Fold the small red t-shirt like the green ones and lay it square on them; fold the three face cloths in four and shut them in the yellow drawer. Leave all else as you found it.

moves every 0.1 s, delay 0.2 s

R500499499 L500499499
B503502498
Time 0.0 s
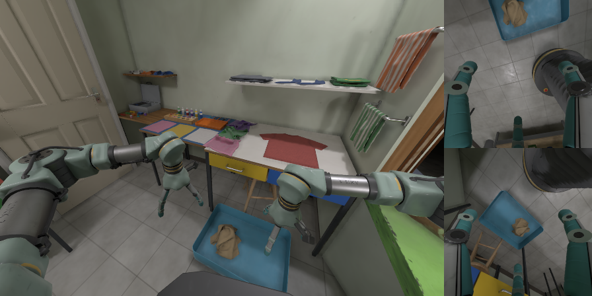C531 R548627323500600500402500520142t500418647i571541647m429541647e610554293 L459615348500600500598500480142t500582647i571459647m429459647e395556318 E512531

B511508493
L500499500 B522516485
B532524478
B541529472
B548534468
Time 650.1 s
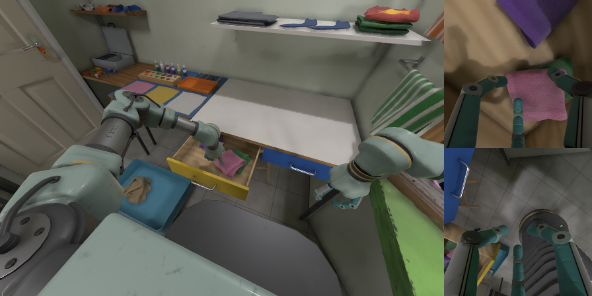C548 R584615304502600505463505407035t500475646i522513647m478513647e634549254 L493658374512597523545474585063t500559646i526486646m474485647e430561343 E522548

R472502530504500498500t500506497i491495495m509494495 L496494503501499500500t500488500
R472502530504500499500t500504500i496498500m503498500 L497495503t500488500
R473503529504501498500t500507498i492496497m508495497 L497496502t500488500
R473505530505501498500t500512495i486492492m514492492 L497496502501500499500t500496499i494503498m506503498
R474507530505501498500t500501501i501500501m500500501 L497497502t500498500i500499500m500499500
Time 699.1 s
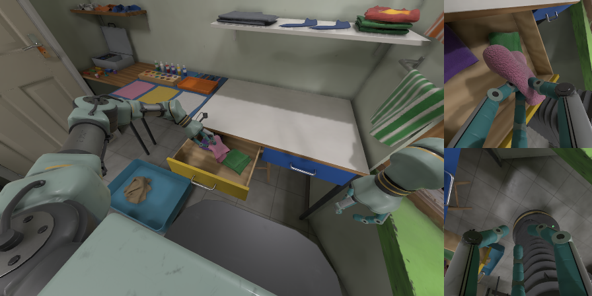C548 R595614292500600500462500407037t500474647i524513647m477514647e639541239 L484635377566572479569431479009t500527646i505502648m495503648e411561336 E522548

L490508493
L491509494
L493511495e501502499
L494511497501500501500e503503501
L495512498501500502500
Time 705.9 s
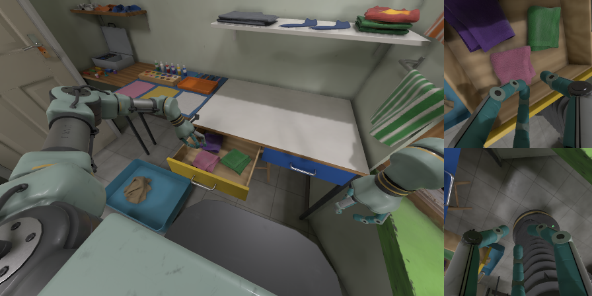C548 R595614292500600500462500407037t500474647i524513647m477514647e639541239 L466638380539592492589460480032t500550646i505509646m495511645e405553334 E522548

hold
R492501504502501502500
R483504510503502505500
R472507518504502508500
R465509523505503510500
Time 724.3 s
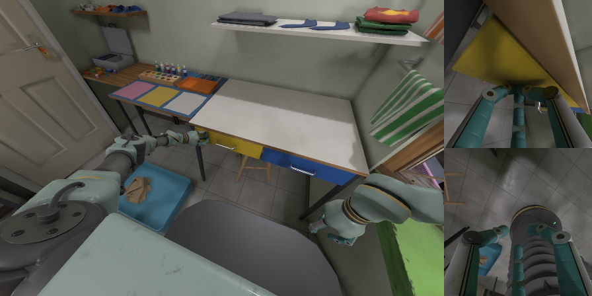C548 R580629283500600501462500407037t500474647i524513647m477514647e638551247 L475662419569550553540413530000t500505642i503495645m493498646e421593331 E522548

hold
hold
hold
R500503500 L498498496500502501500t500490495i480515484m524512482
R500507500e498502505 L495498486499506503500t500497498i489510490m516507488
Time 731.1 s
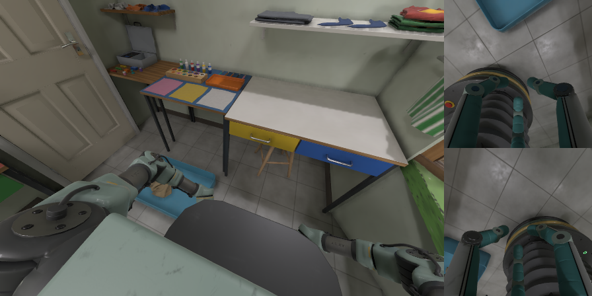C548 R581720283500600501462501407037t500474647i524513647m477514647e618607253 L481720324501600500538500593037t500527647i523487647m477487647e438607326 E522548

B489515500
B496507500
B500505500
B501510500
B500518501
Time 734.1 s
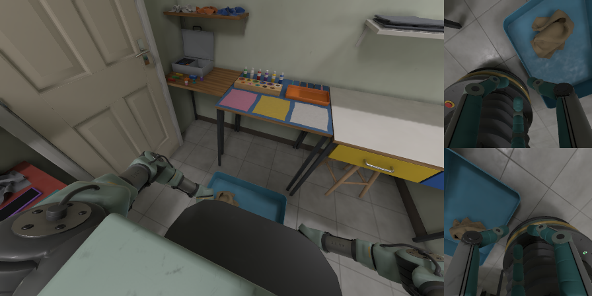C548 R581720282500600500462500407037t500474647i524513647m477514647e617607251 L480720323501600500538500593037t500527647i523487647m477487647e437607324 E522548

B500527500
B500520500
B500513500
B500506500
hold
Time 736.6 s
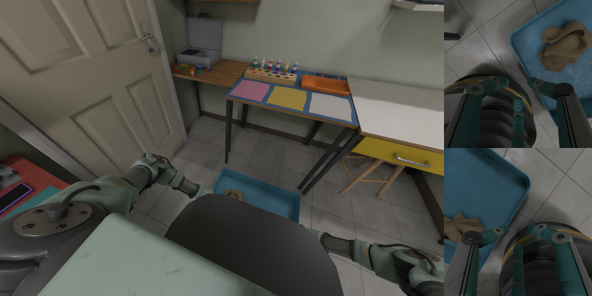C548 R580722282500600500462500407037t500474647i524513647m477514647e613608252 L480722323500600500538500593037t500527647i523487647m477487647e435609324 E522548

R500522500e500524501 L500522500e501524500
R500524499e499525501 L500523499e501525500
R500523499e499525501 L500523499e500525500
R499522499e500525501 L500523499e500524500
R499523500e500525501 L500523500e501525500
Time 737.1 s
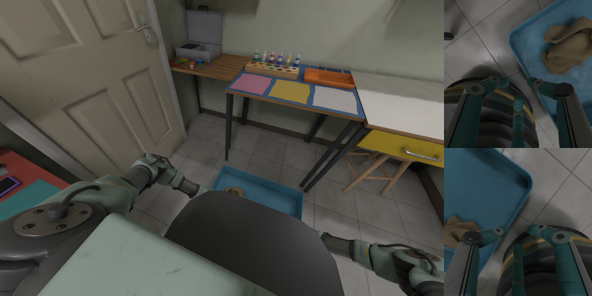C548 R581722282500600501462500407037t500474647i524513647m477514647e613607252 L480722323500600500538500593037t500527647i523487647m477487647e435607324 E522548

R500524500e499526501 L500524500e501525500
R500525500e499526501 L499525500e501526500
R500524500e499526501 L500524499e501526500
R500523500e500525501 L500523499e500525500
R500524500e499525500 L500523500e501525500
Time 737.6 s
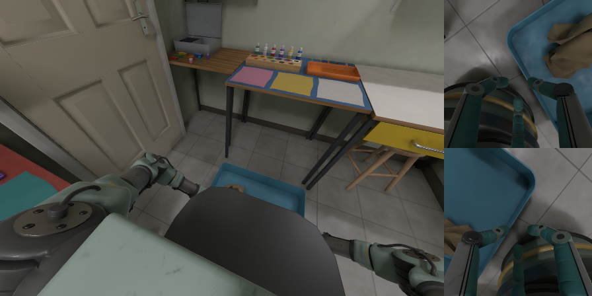C548 R581722282500600501462500407037t500474647i524513647m477514647e613607252 L480722323500600500538500593037t500527647i523487647m477487647e435607324 E522548

R500522499e500524500 L500523500e501524500
R499522499e500524500 L500522500e501524500
R500522499e500524501 L500522499e500524500
R500522500e500524501 L500522500e500524501
R500522500e500524501 L500522500e500524501
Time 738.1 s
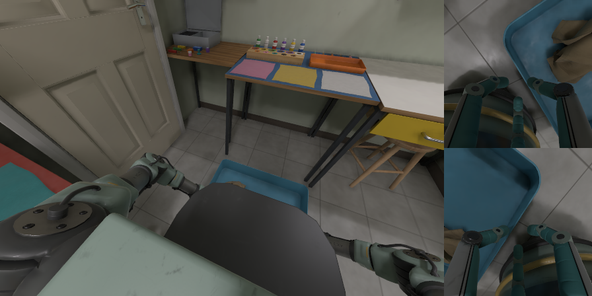C548 R581722282500600501462500407037t500474647i524513647m477514647e613607252 L480722323500600500538500593037t500527647i523487647m477487647e435607324 E522548

R500519500e502522501 L500519500e499522502
R500515500e502518500 L499515500e498518502
R500509500e502513500 L500509500e499512502
R500504500e500507500 L500504500
hold
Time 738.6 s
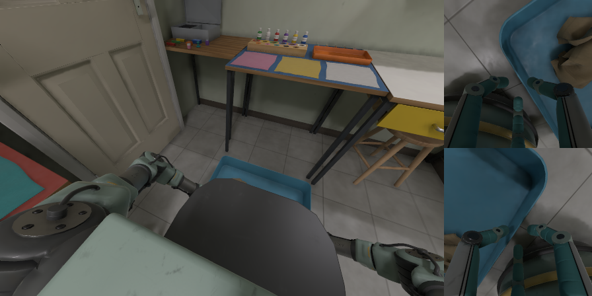C548 R581720282500600500462500407037t500474647i524513647m477514647e614606252 L480720323500600500538500593037t500527647i523487647m477487647e434607325 E522548

hold
hold
L500500499
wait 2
R500502500 L500502500
R500507499 L500507500
R500512499 L500512499
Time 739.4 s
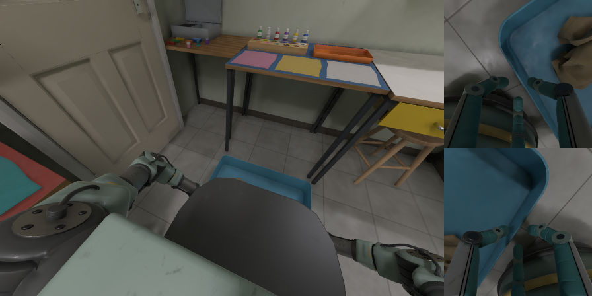C548 R581720283500600501462500407037t500474647i524513647m477514647e614607252 L480720323500600500538500593037t500527647i523487647m477487647e434607325 E522548

R500517499 L501517499
R499519499 L501519500
R500520500 L501520500
R500520499500501500500 L501520501
R500520500 L500520500500501500500
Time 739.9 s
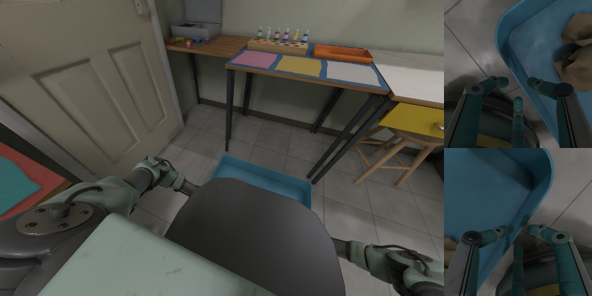C548 R581726282500600500462500407037t500474647i524513647m477514647e610611252 L480726323500600500538500593037t500527647i523487647m477487647e437611322 E522548

R500518499 L500518500
R500516500500500499500 L500516500
R500512499 L501512500
R500509500 L500509500
L501505500
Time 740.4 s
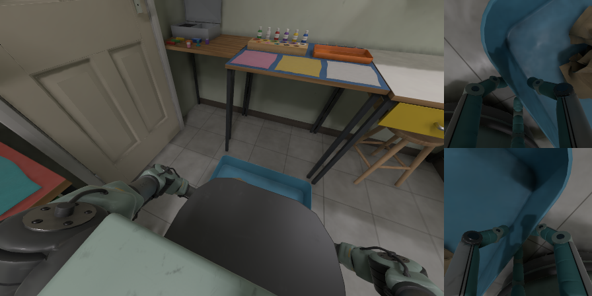C548 R581735282500600500461500408037t500474647i524513647m477514647e604617252 L481735324500600500539500592037t500527647i523487647m477487647e442617318 E522548

R500502499
hold
hold
hold
R500498500
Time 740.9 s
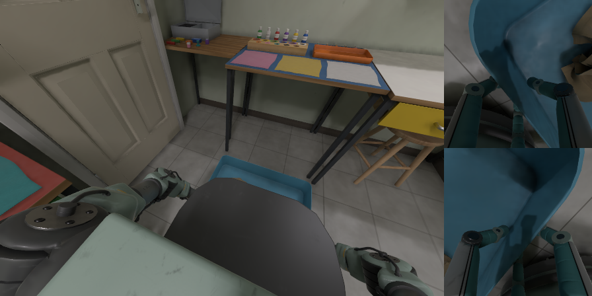C548 R581738282500600500462500408037t500474647i524513647m477514647e601619252 L481738324500600500539500592037t500527647i523487647m477487647e444619316 E522548

Rt500502500i498499500m501499500 Lt500498500i498501500m502500500
Rt500505500i495497500m504497500 Lt500494500i495503500m504502500
Lm504502500
Rt500505500i495497500m504497500 Lt500494500i495503500m504503500
Rt500505500i495497500m505497500 Lt500494500i495503500m504503500
Rt500505500i495497500m505498500 Lt500495500i495503500m504502500
Rt500505500i495497500m505498500 Lt500495500i495503500m505502500
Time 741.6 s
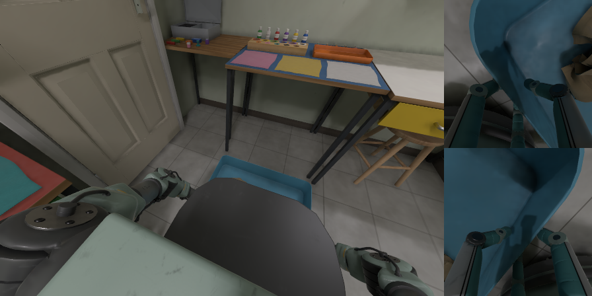C548 R581738282500600500462500408026t500479647i518510647m481511647e601619252 L481738324500600500539500592026t500520647i518490647m481489647e444619316 E522548

Rt500505500i494497500m505497500 Lt500495500i495503500m505502500
Rt500505500i494497500m505497500 Lt500495500i495503500m504503500
Rt500505500i494497499m505497500 Lt500495500i495503500m504503500
Rt500505500i494496499m505497500 Lt500499500i495503500m505503500
Rt500505500i494496499m503498499 Li494503500m505503500
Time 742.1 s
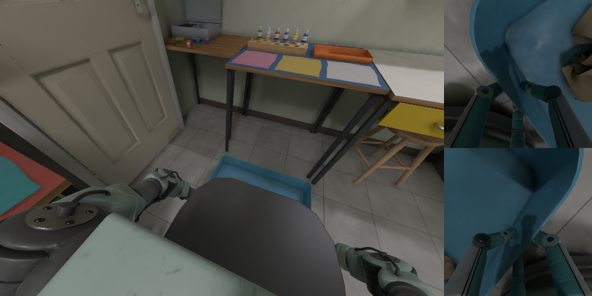C548 R581738282500600500462500408011t500487647i511507648m488507647e601619252 L481738324500600500539500592011t500513647i511494647m487493647e444619316 E522548

Rt500500499i494496499m500499499 Li499501499m505503500
Rt500506497i492495495m508495496 Lm505503499
Rt500514492i484489488m518489489 Lt500497499i496503498m503502499
Rt500521488i477484480m525484481 Lt500489494i486509492m511507492
Rt500522487i477484480m524484481 Lt500481490i477514484m520512485
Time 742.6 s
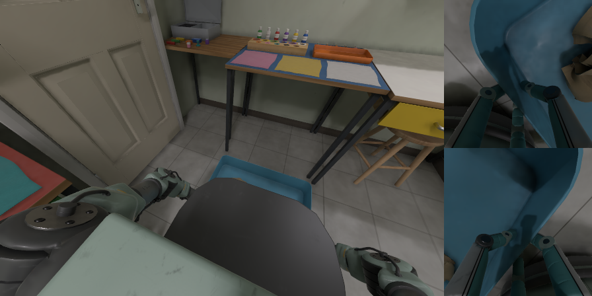C548 R581738282500600500462500408003t500489647i506506647m492506646e601619252 L481738324500600500539500592005t500513647i508495647m492495647e444619316 E522548

Lt500477486i474516479m525515479
Rt500521487i478484481m522485482 Lt500478487
hold
Ri478483481 Li475516479
hold
hold
hold
Ri479483481m521484483
R499497501 L500497500
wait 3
R499497501 L500497500
R499495501i479482481m520483483 L500496500
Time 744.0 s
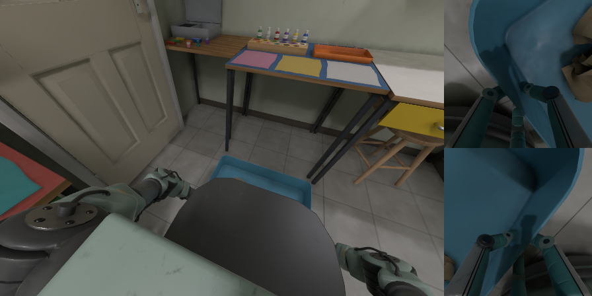C548 R581738282500600500462500408000t500491646i505505646m494505646e601619252 L481738324500600500539500592000t500510646i505496646m494496646e444619316 E522548

R500494500 L501494500
R500493500 L501493499
R500493500 L501493499t500480487
R499494500 L500494499
R499495500 L500495500
R499496500t500522486i480481481m519483483 L500496500t500480488
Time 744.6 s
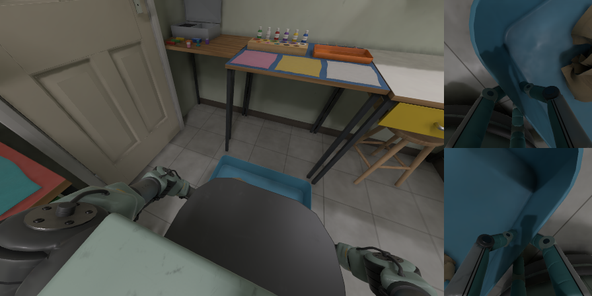C548 R581736282500600500462500408000t500491646i505505646m494505646e603618252 L481736324500600500539500592000t500510646i505496646m494496646e443618317 E522548

hold
R500497500 L501497500
hold
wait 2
B500499500
Rm518483484 B500495500
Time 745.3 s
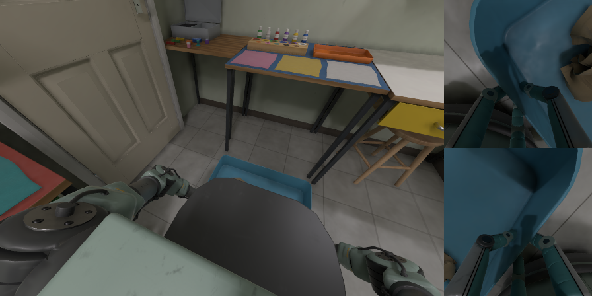C548 R581735282500600500462500408000t500491646i505504646m494504645e603617252 L481735324500600500539500592000t500510646i505496646m494496646e443618317 E522548

B500488500
B500481500
Rt500521487i477486480m524486481 B499475500
B499470500
B499464500
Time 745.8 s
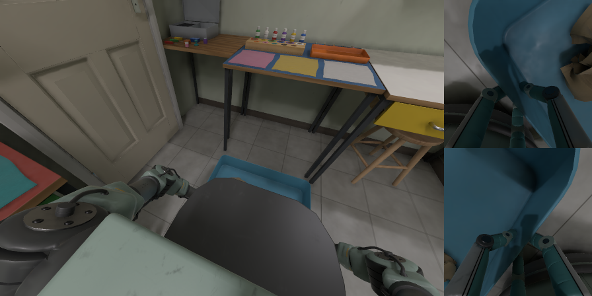C548 R581735282500600500462500408000t500490647i505504646m494504645e604617252 L481735324500600500538500592000t500510646i505496646m494496646e443617317 E522548

Rm523486481 B499459500
B499454499
B499449499
B499444500
B499440500
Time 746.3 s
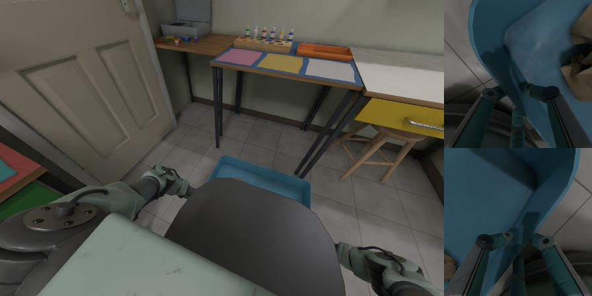C548 R581735283500600500462500408000t500490646i505504646m494504645e601617253 L481735324500600500538500592000t500510646i505496646m494496646e440617318 E522548

B499436500
Lt500481489 B499433500
B499430500
B499428500
B498426500
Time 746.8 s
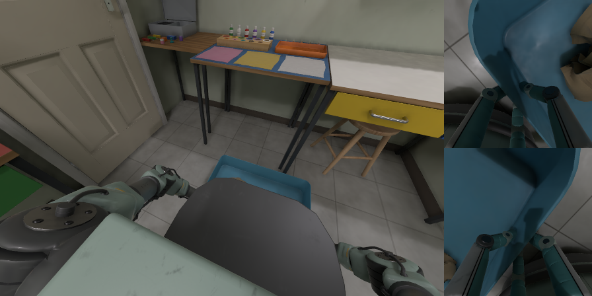C548 R581735283500600500462500408000t500490646i505504646m494504645e600617253 L481735324500600500538500592000t500510646i505496646m494496646e439618319 E522548

B498424500
R500494498 B498423500
B499423500
B499424500
R499498500 B499425500
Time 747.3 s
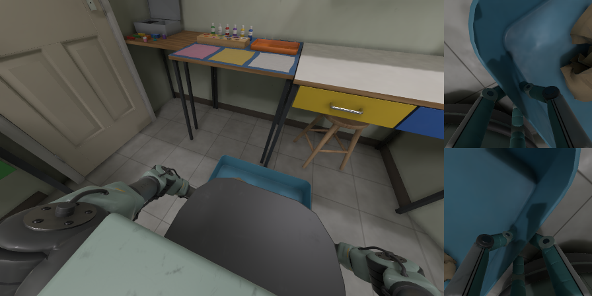C548 R581735282500600500462500408000t500490646i505504646m494504645e600617253 L481735324500600500539500592000t500510646i505496646m494496646e439617319 E522548

B498426500
B498427500
B499429500
B499432500
B499436499
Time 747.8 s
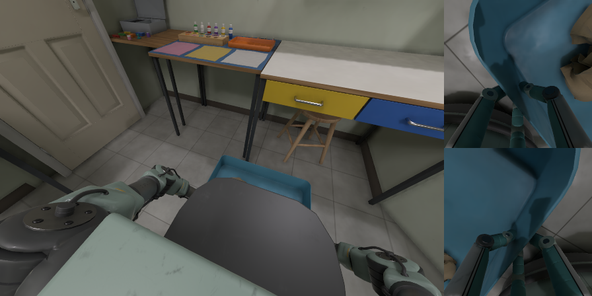C548 R581735283500600500462500408000t500490646i505504646m494504645e603617252 L480735324500600500539500592000t500510646i505496646m494496646e442617317 E522548

B498440499
B499443500
B499447500
B499452500
B499458500
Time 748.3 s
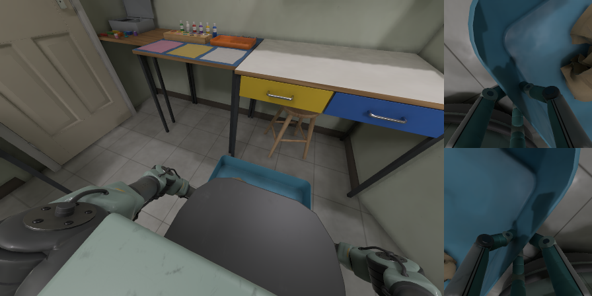C548 R581735283500600500462500408000t500490647i505504645m494504645e601617253 L480735324500600500539500592000t500510646i505496646m494496646e440617319 E522548

B499464500
R499497499 B500469500
B500475500
B500481500
B499487500
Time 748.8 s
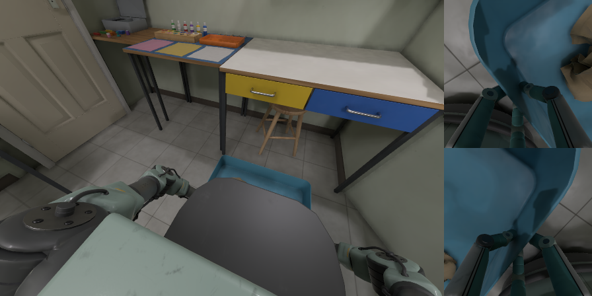C548 R581735283500600500462500408000t500490646i505504645m494504645e602617252 L480735324500600500539500592000t500510646i505496646m494496646e441617318 E522548

B500493500
hold
L501499500
hold
hold
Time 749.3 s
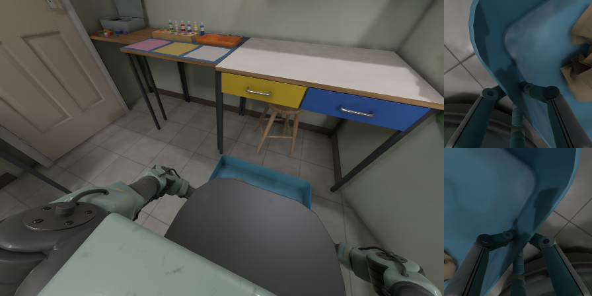C548 R580735283500600500462500408000t500490646i505504646m494504645e603617252 L480735324500600500539500592000t500510646i505496646m494496646e442617318 E522548

R500496500
B505500500
B516500500
B532500500
B545500500
B552500500
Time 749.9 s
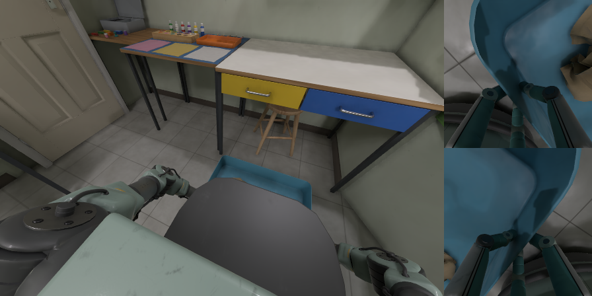C548 R581734283500600500462500408000t500490646i505504646m494504645e604617253 L481735325500600500539500592000t500510646i505496646m494496646e443618319 E522548

L500499501 B552500500
B546500500
R499496499 B534500500
B519500500
hold
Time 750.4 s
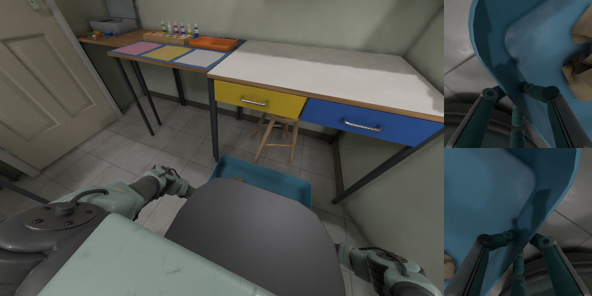C548 R581735282500600500462500408000t500490646i505504646m494504645e603617251 L480735323500600500539500592000t500510646i505496646m494496646e442617317 E522548

hold
hold
hold
hold
hold
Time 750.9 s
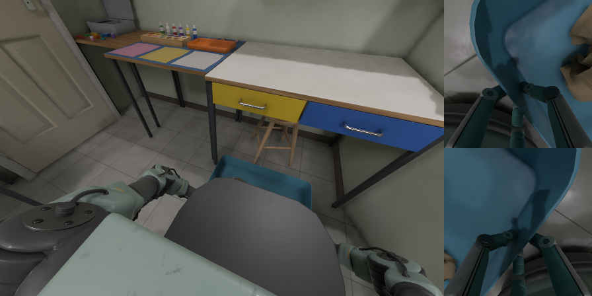C548 R581734282500600500462500408000t500490646i505504646m494504645e604617252 L481735324500600500539500592000t500510646i505496646m494496646e442617318 E522548

hold
R500497500 L500500500
R500499501 L500501500
R500501501 L500502500
R500502502 L500503501
R500502502 L500503501
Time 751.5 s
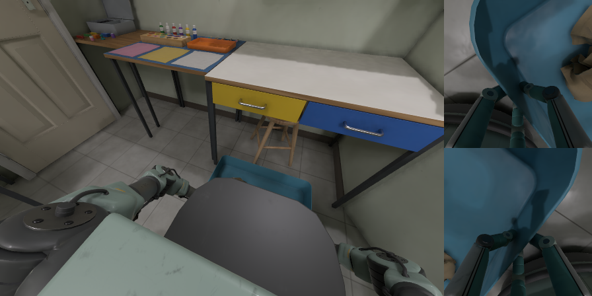C548 R581735282500600500462500408000t500490646i505504646m494504645e604617251 L481735324500600500539500592000t500510646i505496646m494496646e443618317 E522548

R500501502 L500503501
R499500501
R500499501 L500501500
hold
hold
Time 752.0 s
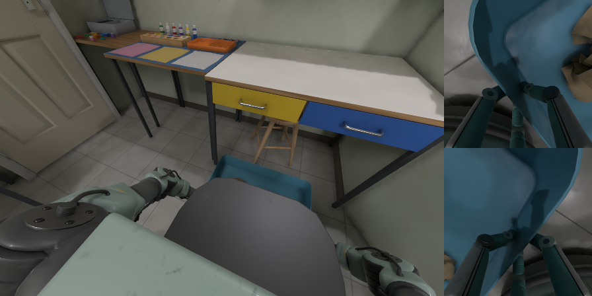C548 R581737283500600500461500408000t500490646i505504646m494504645e602618252 L481737324500600500539500592000t500510646i505496646m494496646e444619316 E522548

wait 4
L499499499
hold
hold
R499500500t500511494i488492491m512492491 Lt500490495i486508491m513508492
Rt500499500i499500500m501500500 Lt500499500i499500500m501500500
R500499500t500498500i501501500m499501500 Lt500501500i501499500m499499500
Rt500497500i502501500m498501500 L500498500t500502499i502499499m498499499
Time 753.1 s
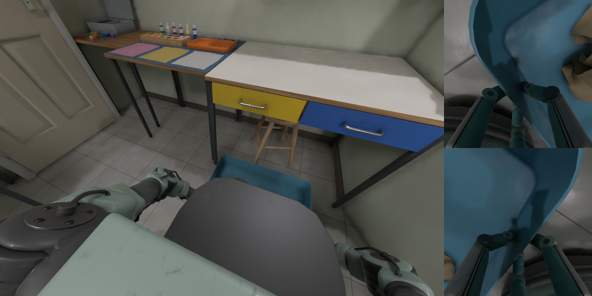C548 R581737283500600500462500408000t500490646i505504646m494504645e601619252 L481738324500600500539500592000t500511647i505496646m494496646e444619316 E522548

Rt500497499i503501499m497501499 Lt500503499i503499499m497499499
Rt500493500i508503500m493503500 Lt500507499i509496499m493496499
Rt500486500i517508500m484507500 Lt500516500i516492500m486492501
Rt500489501i515507501m486507501 Lt500511500m487493501
Rt500493500i510505501m490505501
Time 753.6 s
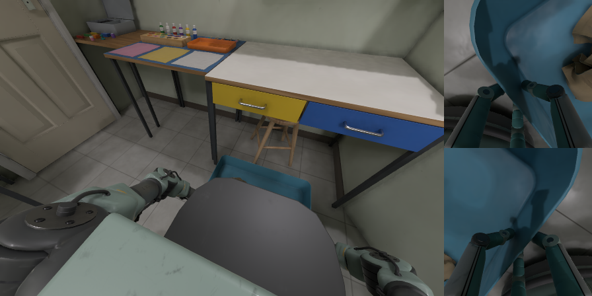C548 R581737283500600500462500408009t500485646i509507646m491507645e601619252 L481738324500600500539500592009t500515646i509494646m491494646e444619316 E522548

hold
Ri501500500
Lm499500500
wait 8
L500498500
R499496500 L500496500
R499493500e499494501 L500492500e501494500
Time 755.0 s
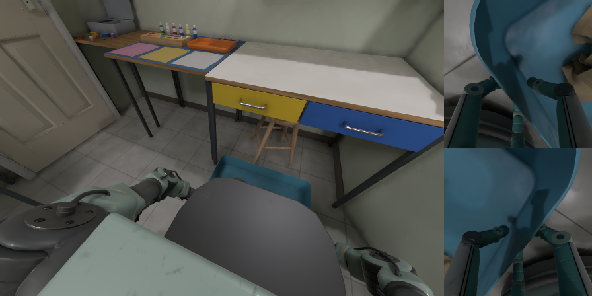C548 R581737283500600500462500408037t500474647i523513647m477514647e601619252 L481738324500600500539500592037t500526646i523486646m477487647e444619316 E522548

R500489500e498490501 L500488500e502490499
R500485499e497485501 L500484499e503486498
R500482499e498483500 L500482499e502483498
R500478499e499479500 L500478499e502480499
R500474500e500476500 L500475500e501476500
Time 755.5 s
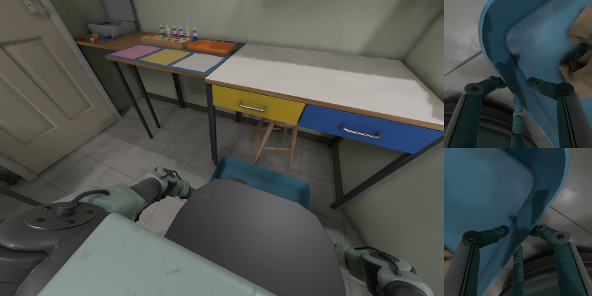C548 R581738283500600500462500408037t500474647i523513647m477514647e601619252 L481737324500600500539500592037t500526646i523486646m477487647e444620316 E522548

R500470500e502473500 L500471500e499473502
R499468500e504472500 L499469500e498472503
R499470500e503473500 L500470499e498473502
R500473499e500475501 L500472499e500475501
R500473499e500475501 L501473499e501475500
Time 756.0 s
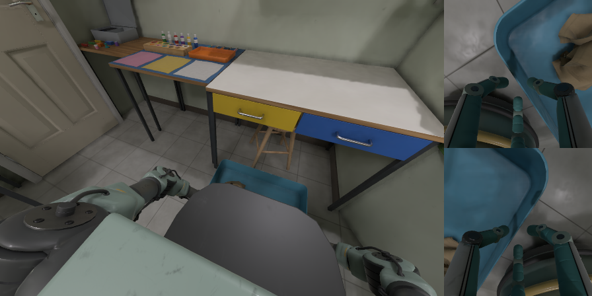C548 R581736283500600500462500408037t500474647i523513647m477514647e602619252 L481736324500600500539500592037t500526646i523486646m477487647e443619317 E522548

R500473500e500475501 L500473500e501475500
R500473500e500475500 L500473500e501475500
R500475500e498476500 L500475500e502476499
R500475499e498476500 L500474500e502476499
R499474500e499475501 L500474499e501476499
